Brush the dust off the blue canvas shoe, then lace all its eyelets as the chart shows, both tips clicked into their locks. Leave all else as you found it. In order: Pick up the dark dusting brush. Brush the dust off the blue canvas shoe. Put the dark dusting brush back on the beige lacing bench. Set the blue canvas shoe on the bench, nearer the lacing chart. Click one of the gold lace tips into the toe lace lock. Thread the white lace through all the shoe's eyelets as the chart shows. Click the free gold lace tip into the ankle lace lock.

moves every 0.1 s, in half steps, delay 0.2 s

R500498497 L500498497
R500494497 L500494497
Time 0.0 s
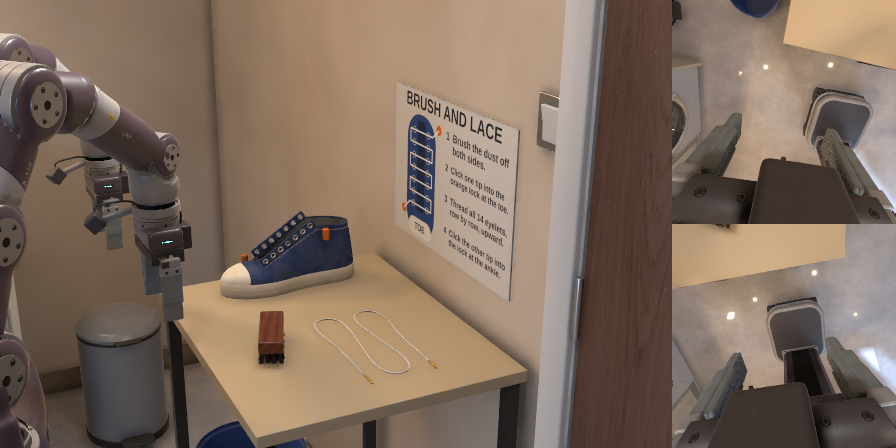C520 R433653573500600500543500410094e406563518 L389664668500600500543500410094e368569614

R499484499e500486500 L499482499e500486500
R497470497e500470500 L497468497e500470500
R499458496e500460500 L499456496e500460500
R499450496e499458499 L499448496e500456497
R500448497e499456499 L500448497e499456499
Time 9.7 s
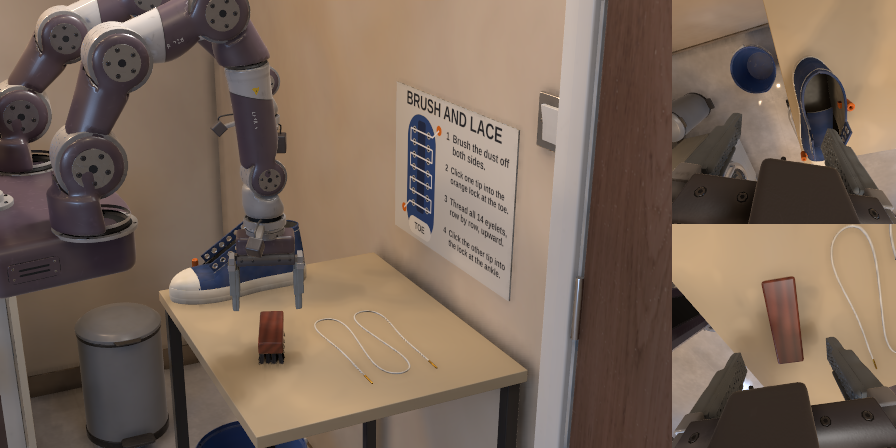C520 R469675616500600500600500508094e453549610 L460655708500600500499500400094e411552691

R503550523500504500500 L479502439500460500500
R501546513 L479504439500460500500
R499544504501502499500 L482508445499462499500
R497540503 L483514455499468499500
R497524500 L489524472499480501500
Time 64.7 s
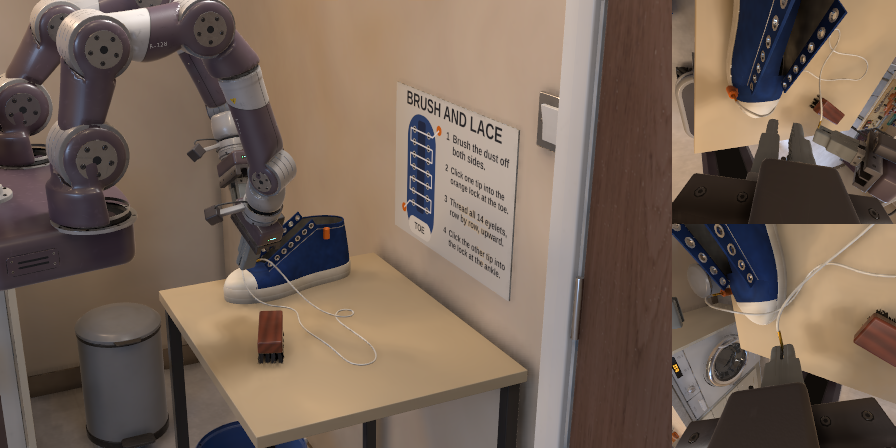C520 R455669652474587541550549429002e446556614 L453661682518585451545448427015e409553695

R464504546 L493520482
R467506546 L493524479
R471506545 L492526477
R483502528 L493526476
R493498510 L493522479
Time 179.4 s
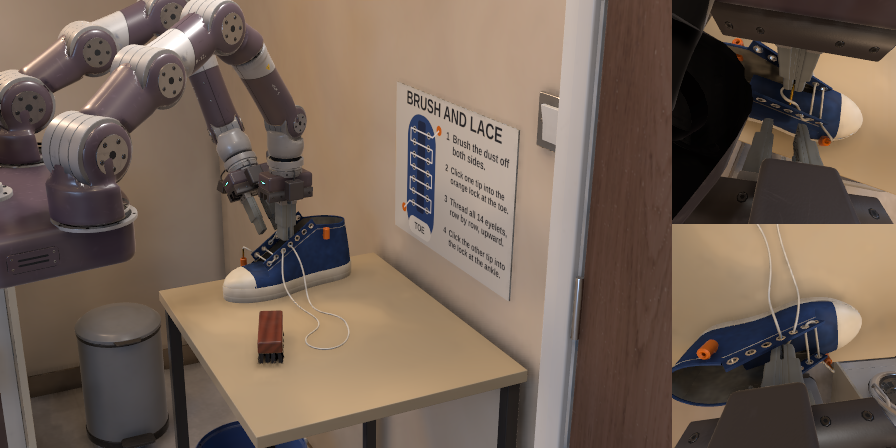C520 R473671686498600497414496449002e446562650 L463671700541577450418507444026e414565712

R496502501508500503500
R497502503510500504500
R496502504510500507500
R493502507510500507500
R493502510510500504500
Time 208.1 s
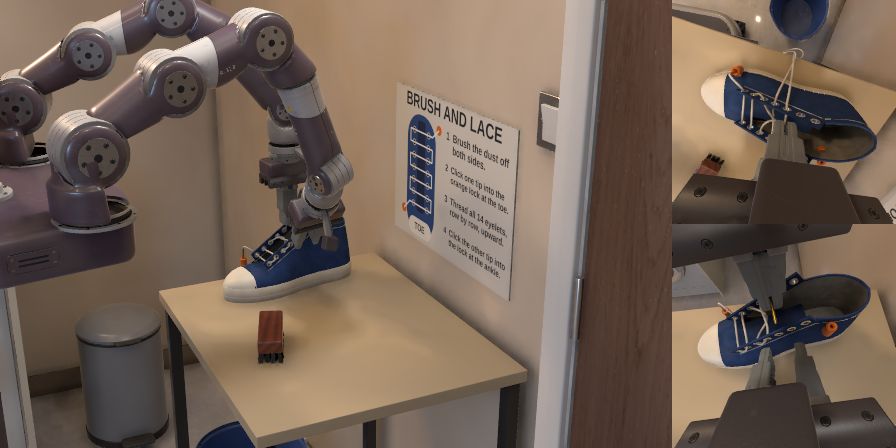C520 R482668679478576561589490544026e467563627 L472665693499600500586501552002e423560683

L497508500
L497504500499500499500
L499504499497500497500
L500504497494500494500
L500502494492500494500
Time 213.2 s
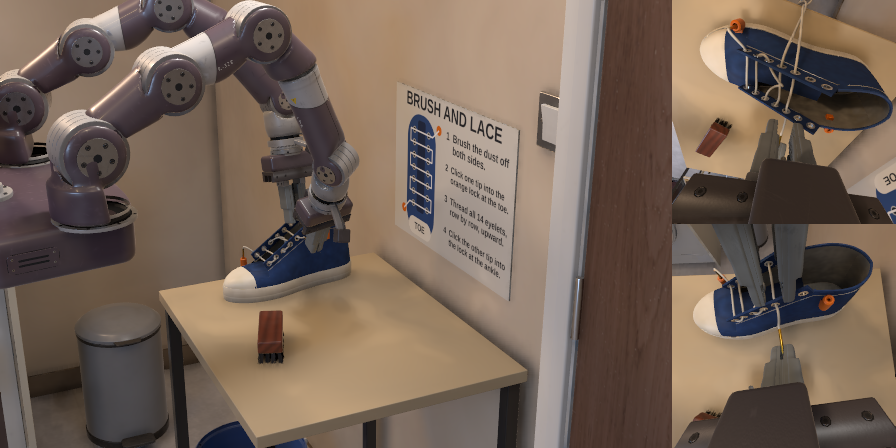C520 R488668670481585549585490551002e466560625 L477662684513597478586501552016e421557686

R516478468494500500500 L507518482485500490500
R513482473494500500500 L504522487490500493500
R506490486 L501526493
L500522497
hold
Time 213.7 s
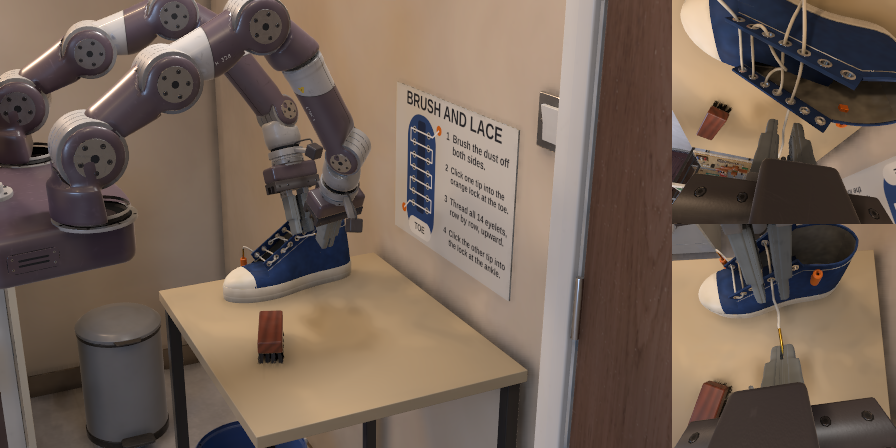C520 R493663661481588545585492551002e466555619 L481666679521591464586501552016e423562688

hold
L497498500
hold
hold
L499498501500500500484
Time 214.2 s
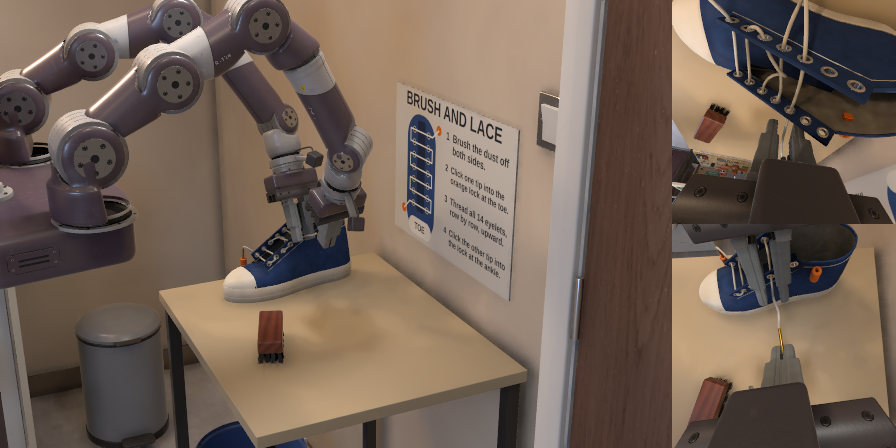C520 R493663661481588544586493551002e466555619 L481669678521591464586501551016e424564688

hold
L497498500
hold
hold
hold
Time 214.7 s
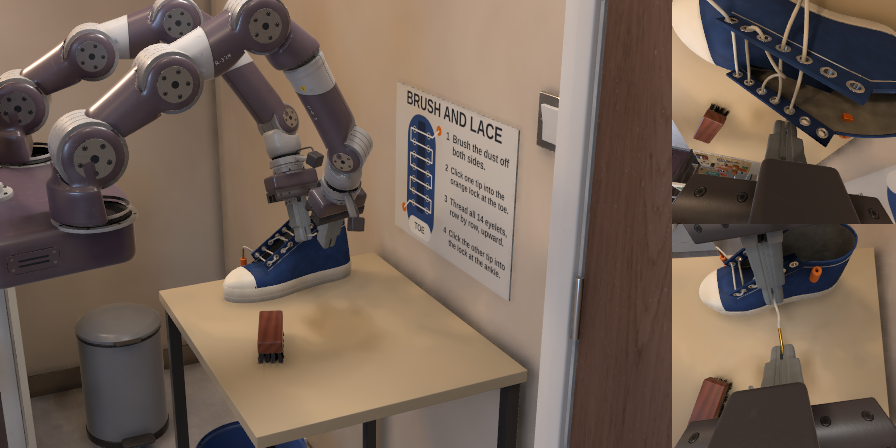C520 R493663661481588544586493551002e466555619 L481669678521591464586501552001e424564688

hold
hold
R497498503
hold
hold
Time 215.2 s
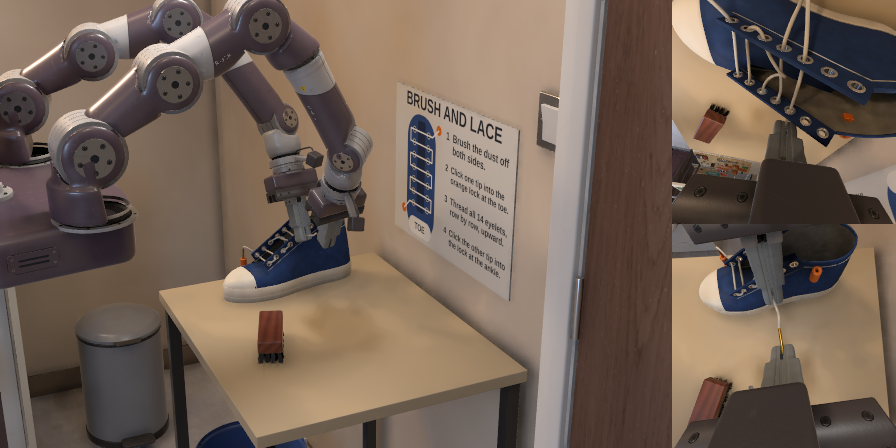C520 R493663661481588544586493551002e466555619 L481669678521591464586501551001e424564688

hold
hold
R497498500500500500510
hold
hold
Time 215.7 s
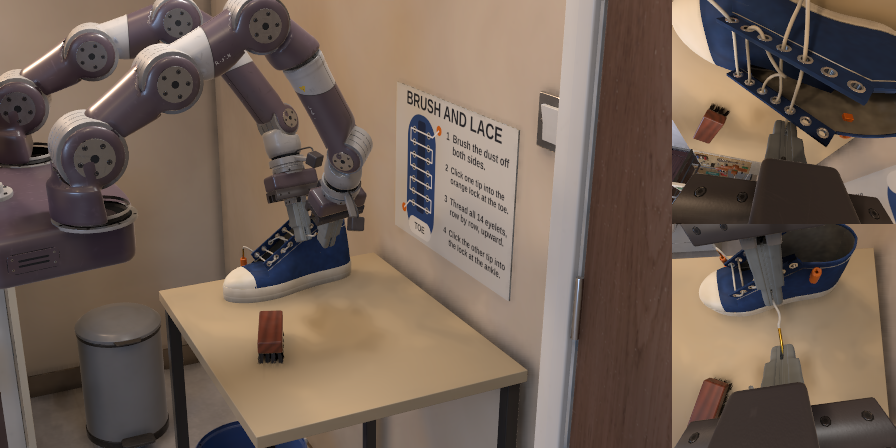C520 R493663661481588544586493551002e466555619 L481669678521591464586501551001e424564688

hold
R499498496500500500512 L499498499504496493500
R501498493 L501496499511490477500
R500504494503502503500 L501496499519484468500
R493512507510510510500 L500496503521482468500
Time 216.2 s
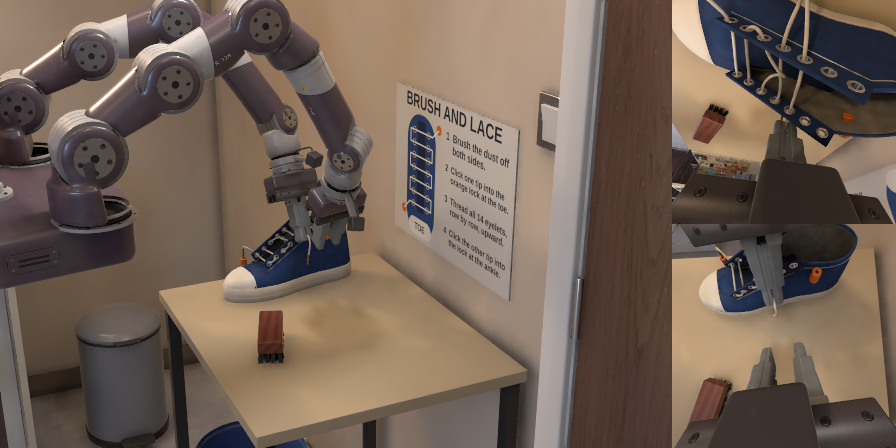C520 R493663661481588544586493551024e467555619 L481669678523591465585498552001e424563688

R489518517515514513500e511516500 L499498504520482469500e456508470
R487518521517514514500e520530500 L499498504517484472500
R486518520515514516500e520534500 L496498504516486473500
R486518520517514517500e518536499 L494498503513488476500
R484522524518516519500e521544499 L492502500509492486500
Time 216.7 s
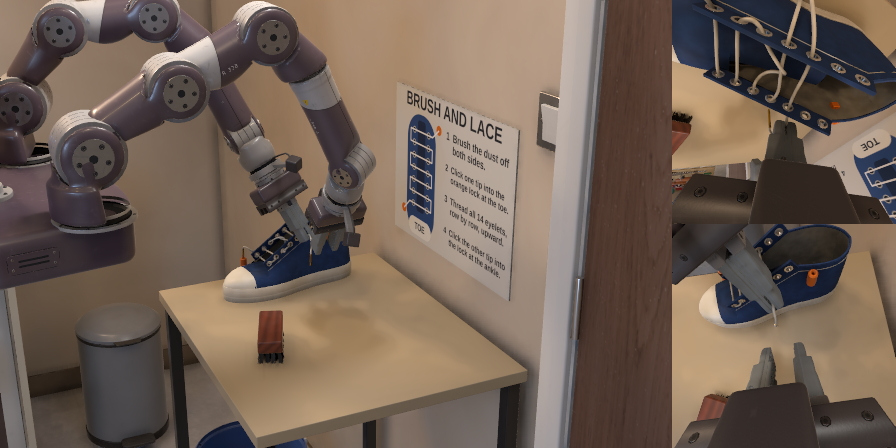C520 R492666663477581554590496544024e470560618 L482668679552584486572466561001e414562680

R486522525518516519500e520546500
R491514517511510511500
hold
R497498500503500500500
hold
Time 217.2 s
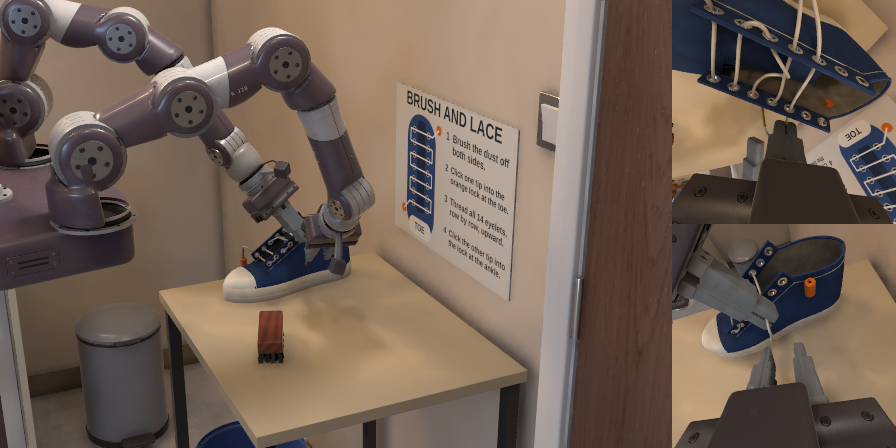C520 R489672669473569567594505532024e475570619 L482669679562579495563454562001e403569677

hold
hold
hold
hold
L497498500
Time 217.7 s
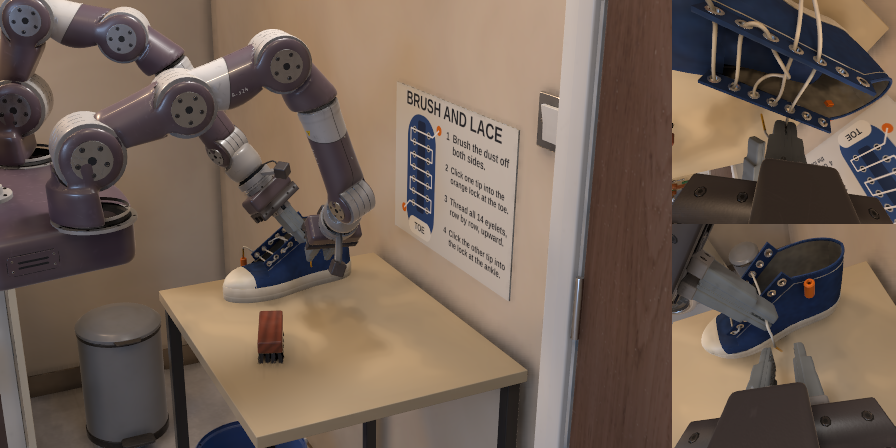C520 R489672669473568568594505533024e475570618 L482669679562579495563454562001e403569677

hold
hold
hold
hold
R491498506
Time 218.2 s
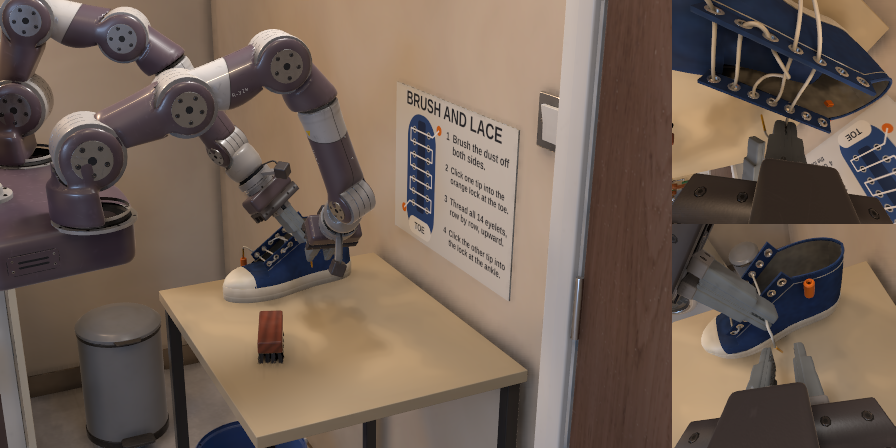C520 R489672669473568568594505533024e475570618 L482669679562579495563454562001e403569677

R483500511501500501500
R482500515
R484500515
R487502515
R489502514
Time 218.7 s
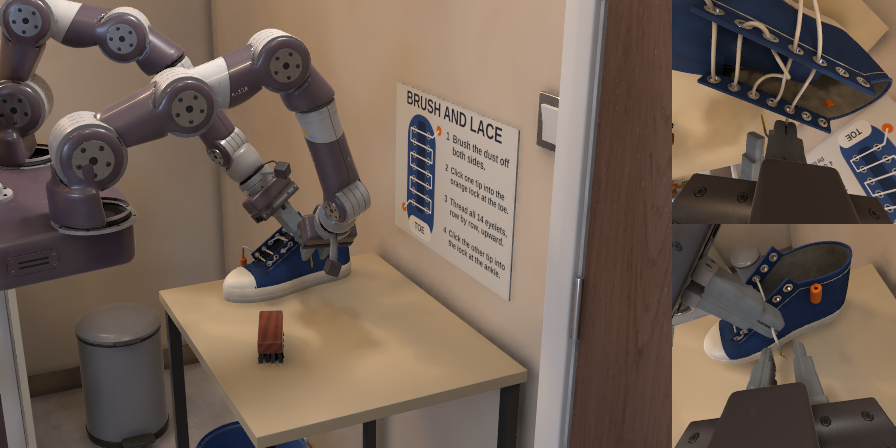C520 R486672671473568568594505533024e474570620 L482669679562579495563454562001e403569677

R493500510
hold
hold
R497498500500500500487
hold
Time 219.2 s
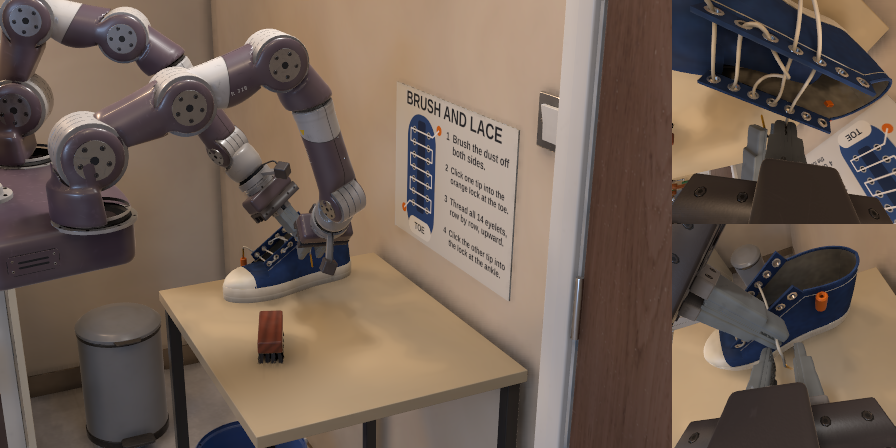C520 R485673674473568568594505533024e473571622 L482669679562579495563454562001e403569677

hold
hold
R499498499500500500489
hold
hold
hold
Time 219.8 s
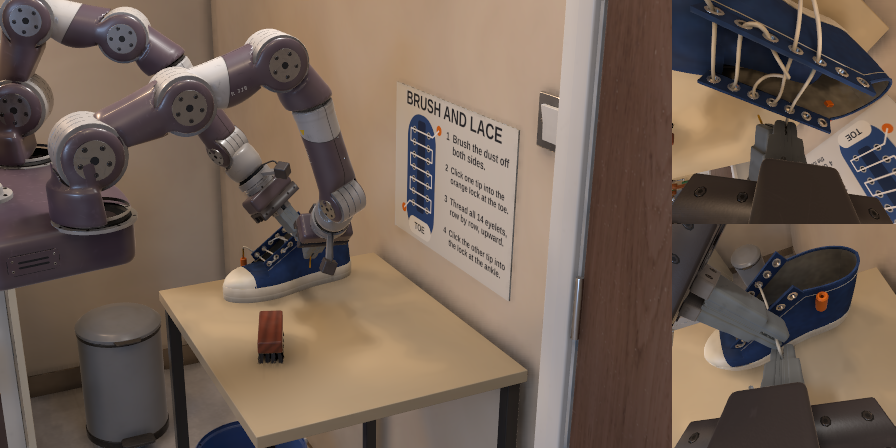C520 R485673674472568568594506533002e473571622 L482669679562579495563454562001e403569677

L497498500500500500513
hold
hold
hold
R504490490492500494500 L494488506
R516476470480502486500 L489468514
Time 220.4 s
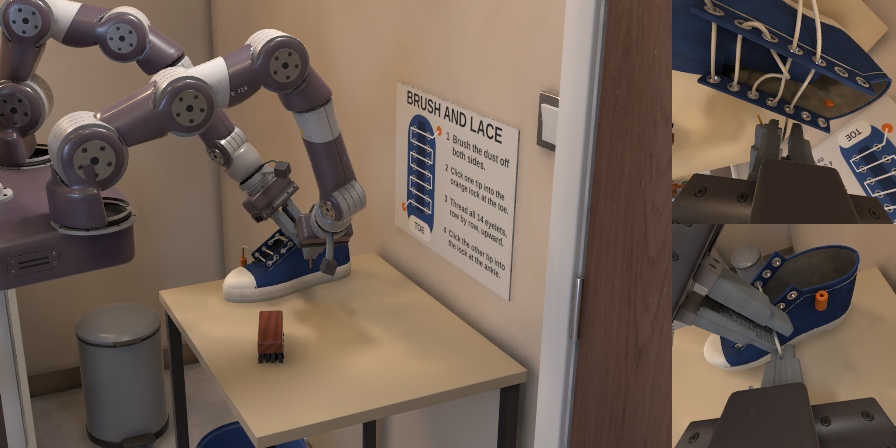C520 R485673674472568568594506533002e473571622 L482669679561579495564454562014e403569677

R522464453472502483500 L484452521
R524456445466504483500 L481448524
R526446435466514486500 L484456521507510504512
R526430418470528493500 L489466517521530513500
R526422410475536497500 L493476513531542517500
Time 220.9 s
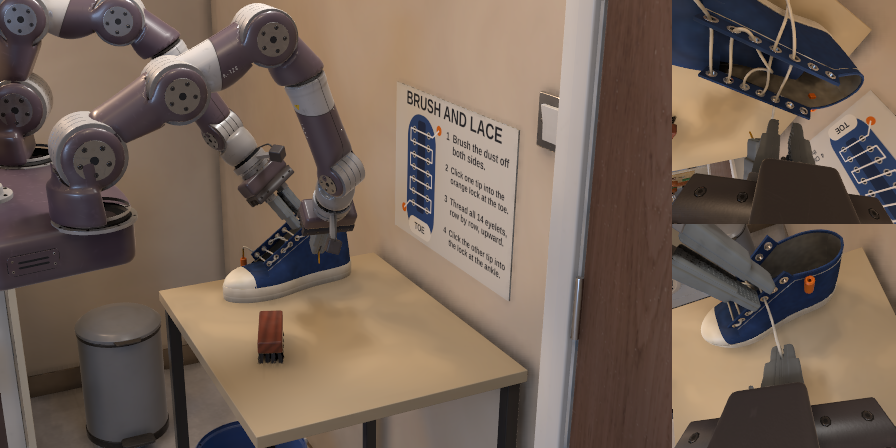C520 R490666665482581555595501530002e468559619 L479660683562579495563454562014e401560679

R525426414479538496500 L493482510532544519500
R520432421480536494500 L491484508530544519500
R516438428483532494500 L491486508525542517500
R515442435486530494500 L491488508521540516500
R516442436489532494500 L489488508520538514500
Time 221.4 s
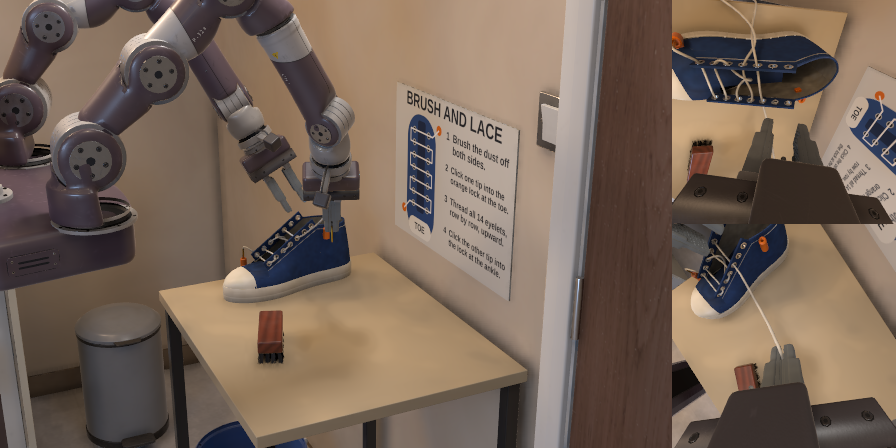C520 R497647643502592539600498499002e455539608 L477653686548588496586454525026e410546681

R519432425487536493500 L487484510521546519500
R523420410486542489500 L489482511524556521500
R523416401487546484500 L489482514524560524500
R526414401490548484500 L490482513521562524500
R526414401492548483500 L490486513517564523500
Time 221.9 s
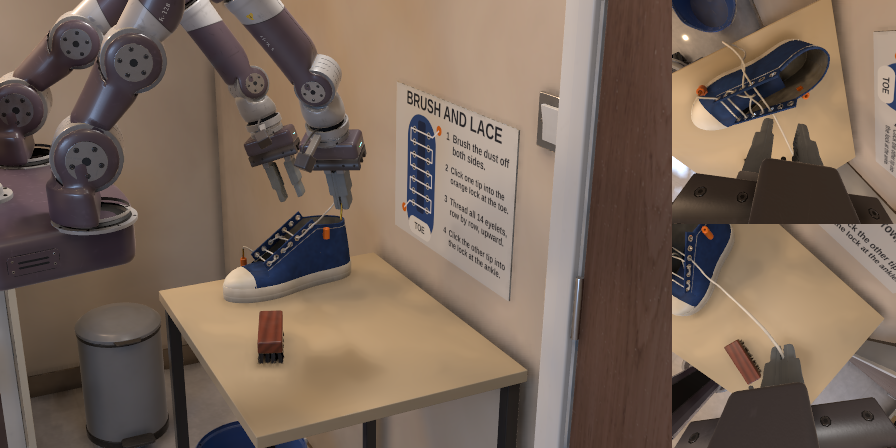C520 R502630623520595526594489467002e441527599 L475650689531595497592469478026e411543682

R528412400493548482500 L494488511513566524500
R526412401494546480500 L494490508510566524500
R526412401497546477500 L494492508508566523500
R526412401500546475500 L496496507504566510500
R525416405503544475500 L496500507497566491500
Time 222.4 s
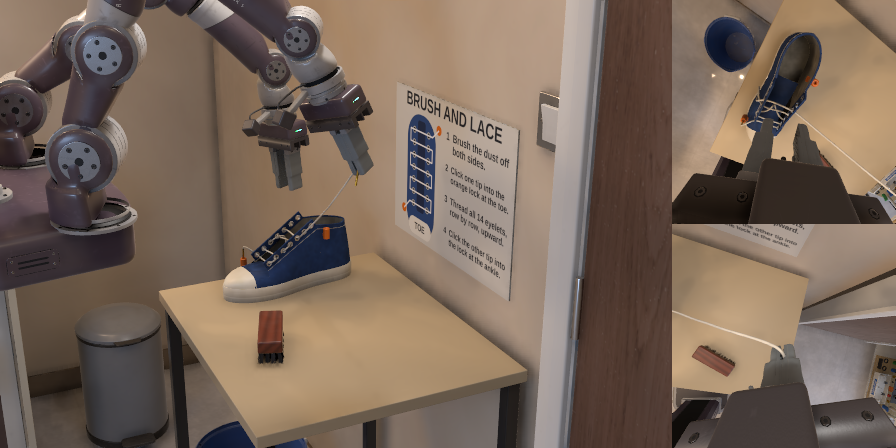C520 R510607596542590507569473432002e424521592 L474646692508600499566494425026e415547682

R507468468513542490500 L496502507496566482500
R486532548530540510500 L499504507496566479500
R475568595539540523500 L503506506497566477500
R474578607542538526500 L504510507502566476500
R471578607541538527500 L503512506504566476500
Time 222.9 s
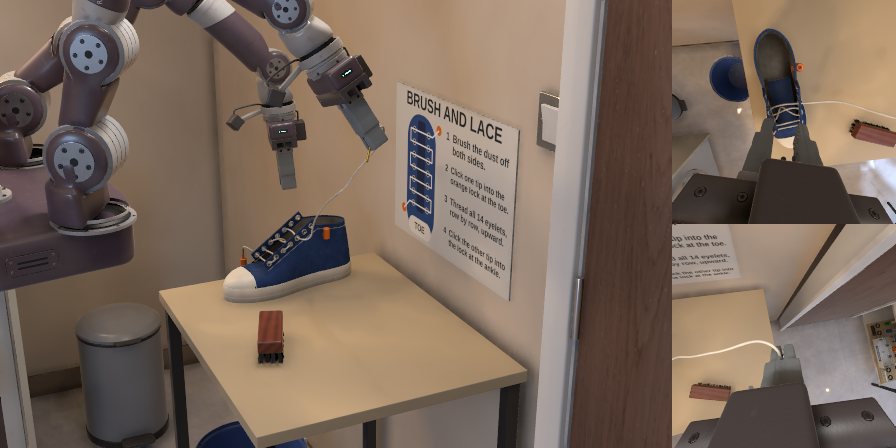C520 R513596585552586497533477408002e420520591 L473646693512599494509493401026e414546685

R468576604541538530500 L500514503506564475500
R468576604538540533500 L501514501509564472500
R470576606537540534500 L503514503510564470500
R472576606534542534500 L501516501512564472500
R472576606532542536500 L501516501513560470500
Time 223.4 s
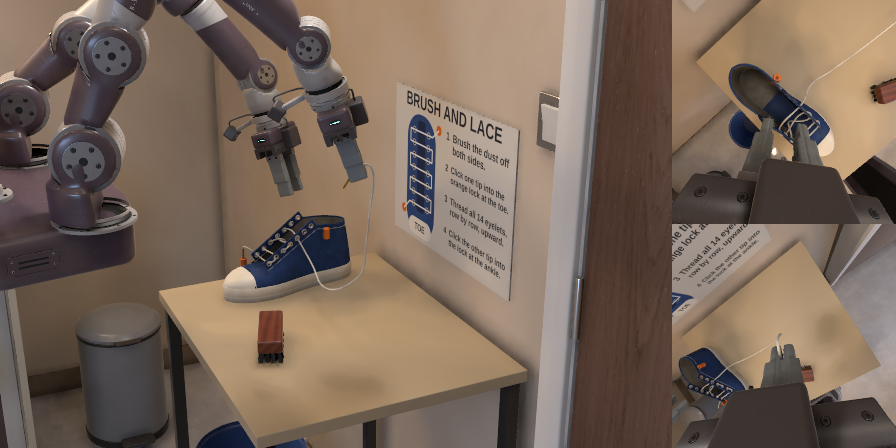C520 R507618613530594514497516401002e433524596 L475650694528595486449502414026e412546688

R471578604529540538500 L503520500510540479500
R471576604528540540500 L503526497504516490500
R472576603525542540500 L503530494
R472576603522542543500 L501532493
R471574604521540544500 L501532493
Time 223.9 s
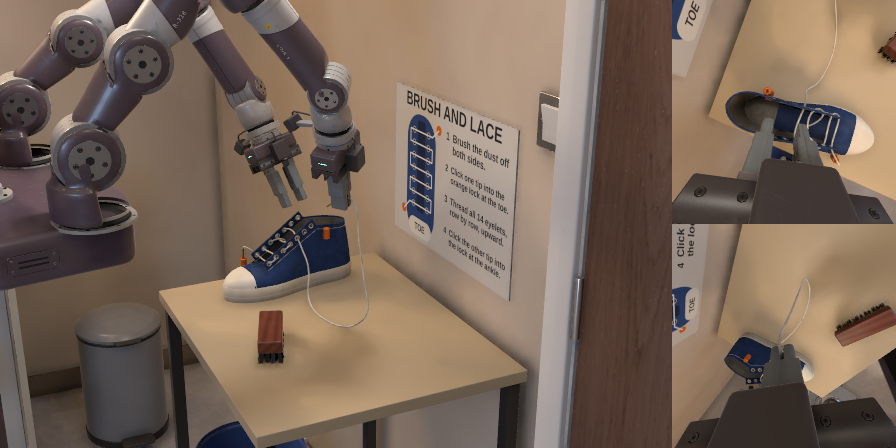C520 R500639641505594533452531418002e450535607 L476656694539590479421521442026e414549692

R471574604519538545500 L501530493
R472564589522528540500 L499520496
R471548571528514528500
R471536556532506521500
R471532548534502520500
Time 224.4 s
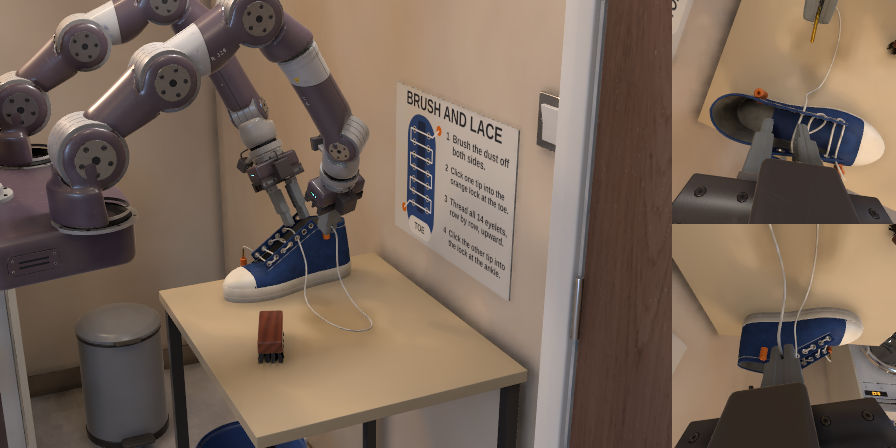C520 R493659668483585550418516445002e465555621 L477665693539590479421521442026e417555692

R480520531525502512500
R493508513513502504500 L499500499
hold
hold
hold
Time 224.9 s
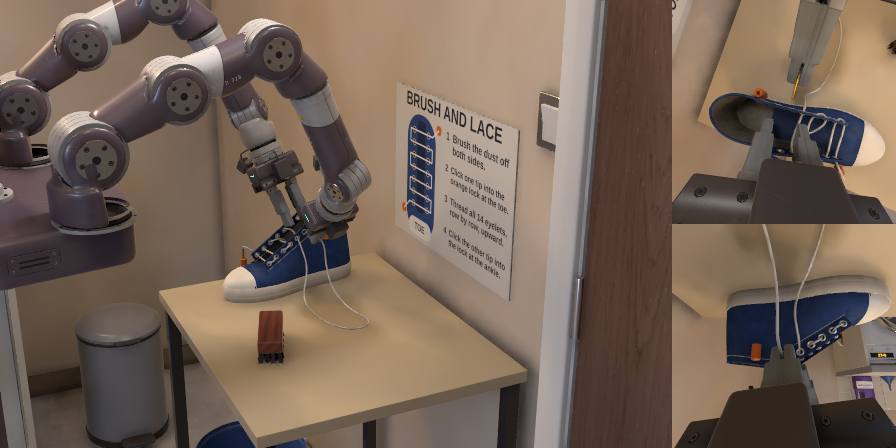C520 R487667679473569568414515450002e471567624 L477665693539590479421521442026e417555692

hold
hold
hold
L497498500
hold
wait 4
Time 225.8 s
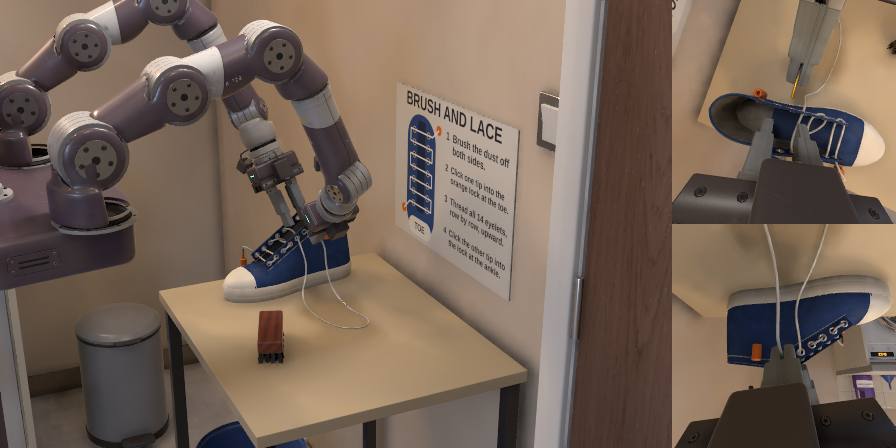C520 R488667679473568568414515451002e471568624 L477665693539590479421521442026e417555692

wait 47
R510488479 L497470500
R524480456499498499500 L497446500499498501540
R534482441497496491500 L499450499497486508540
R546490435493492484500 L500470500493470516540
R557498430489488474500 L501484501490456521540
R564506426486484469500 L501494501488446525540
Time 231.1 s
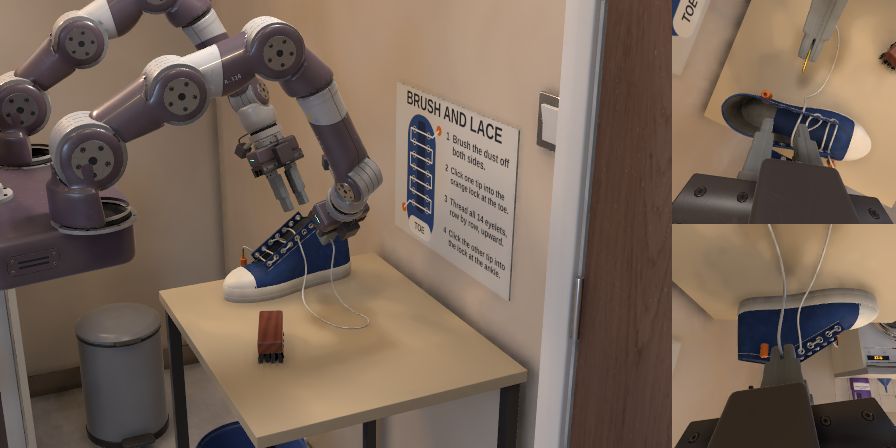C520 R494664669475570566416518449002e472565618 L477656693537591481425517436026e414550691

R566510421483482466500 L501498501490440527531
R567510420480482466500 L500498503493438527500
R568510418479480464500 L497498503494438525500
R567510420479480464500 L499498501496438524500
R567508420478478466500 L500500503497436523500
